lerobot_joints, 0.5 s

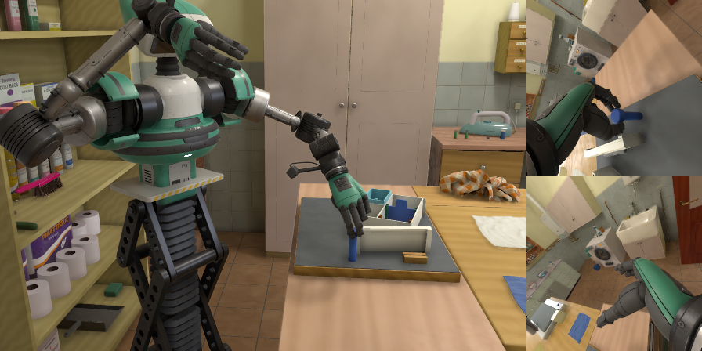R joints 83 61 -37 125 -124 91 -54, 474 -209 552, 71 59 -40, 61 -79 -8, 96, tips 15 -12 123, 21 106 124, 4 106 125, -13 107 122, -28 104 102. L joints 55 46 -64 107 41 -64 12, 525 131 113, 21 25 -94, -75 66 0, 28, tips 15 -23 125, 24 -65 125, 6 -67 125, -10 -40 66, -21 -39 60. Torso joints 435. Base. Camera 1097 -861 596, -63 72 -29, 76 66 -1
{"right_j1.pos": 83.3, "right_j2.pos": 61.4, "right_j3.pos": -36.7, "right_j4.pos": 124.7, "right_j5.pos": -124.0, "right_j6.pos": 90.9, "right_j7.pos": -53.5, "right_grip.pos": 100, "right_thumb_x.pos": 14.9, "right_thumb_y.pos": -12.0, "right_thumb_z.pos": 123.1, "right_index_x.pos": 21.1, "right_index_y.pos": 105.6, "right_index_z.pos": 124.2, "right_middle_x.pos": 3.9, "right_middle_y.pos": 106.3, "right_middle_z.pos": 125.3, "right_ring_x.pos": -12.5, "right_ring_y.pos": 106.7, "right_ring_z.pos": 121.6, "right_little_x.pos": -28.1, "right_little_y.pos": 104.4, "right_little_z.pos": 102.2, "left_j1.pos": 55.1, "left_j2.pos": 45.7, "left_j3.pos": -64.3, "left_j4.pos": 106.6, "left_j5.pos": 40.9, "left_j6.pos": -63.5, "left_j7.pos": 11.6, "left_grip.pos": 29, "left_thumb_x.pos": 15.1, "left_thumb_y.pos": -22.7, "left_thumb_z.pos": 124.6, "left_index_x.pos": 23.8, "left_index_y.pos": -65.2, "left_index_z.pos": 125.5, "left_middle_x.pos": 6.4, "left_middle_y.pos": -66.6, "left_middle_z.pos": 125.0, "left_ring_x.pos": -10.0, "left_ring_y.pos": -40.2, "left_ring_z.pos": 66.3, "left_little_x.pos": -21.5, "left_little_y.pos": -39.3, "left_little_z.pos": 59.7, "t1.pos": 435.1, "forward.pos": 0.0, "left.pos": 0.0, "turn_left.pos": 0.0}

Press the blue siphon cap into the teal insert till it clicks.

{"right_j1.pos": 83.3, "right_j2.pos": 61.4, "right_j3.pos": -36.7, "right_j4.pos": 124.8, "right_j5.pos": -123.9, "right_j6.pos": 90.9, "right_j7.pos": -53.5, "right_grip.pos": 100, "right_thumb_x.pos": 14.9, "right_thumb_y.pos": -12.0, "right_thumb_z.pos": 123.1, "right_index_x.pos": 21.1, "right_index_y.pos": 105.6, "right_index_z.pos": 124.2, "right_middle_x.pos": 3.9, "right_middle_y.pos": 106.3, "right_middle_z.pos": 125.3, "right_ring_x.pos": -12.6, "right_ring_y.pos": 106.7, "right_ring_z.pos": 121.6, "right_little_x.pos": -28.1, "right_little_y.pos": 104.3, "right_little_z.pos": 102.2, "left_j1.pos": 57.4, "left_j2.pos": 46.0, "left_j3.pos": -62.7, "left_j4.pos": 108.0, "left_j5.pos": 43.7, "left_j6.pos": -66.7, "left_j7.pos": 10.8, "left_grip.pos": 11, "left_thumb_x.pos": 15.6, "left_thumb_y.pos": -35.3, "left_thumb_z.pos": 122.3, "left_index_x.pos": 22.6, "left_index_y.pos": -61.2, "left_index_z.pos": 124.1, "left_middle_x.pos": 6.4, "left_middle_y.pos": -59.4, "left_middle_z.pos": 123.9, "left_ring_x.pos": -9.9, "left_ring_y.pos": -40.2, "left_ring_z.pos": 61.6, "left_little_x.pos": -20.4, "left_little_y.pos": -39.3, "left_little_z.pos": 56.7, "t1.pos": 435.1, "forward.pos": 0.1, "left.pos": 0.0, "turn_left.pos": 0.0}
